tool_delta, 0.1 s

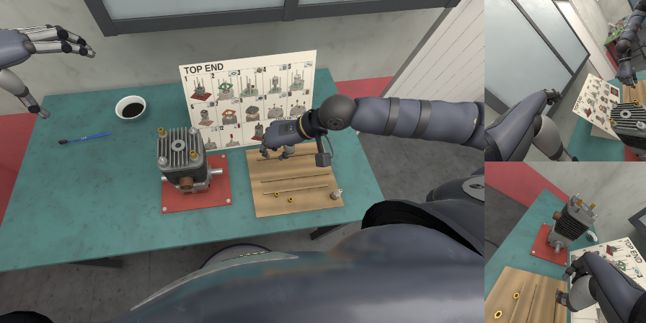R 90 569 306, 1 100 0, -98 0 17, 13, tips 15 27 125, 15 66 125, 7 44 74, -10 40 66, -21 39 59. L -317 308 314, 29 91 30, -63 42 -65, 96, tips 15 23 117, 21 -116 117, 4 -117 119, -12 -118 115, -28 -114 94. Base. Head -16 63. Camera 731, 0 89 45, 100 0 0

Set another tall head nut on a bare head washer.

R523468538500500481499t500500500i500500500m500499499r500500499l500500500 L500500500t501500500m500500500l499500500 B500500500 E500500
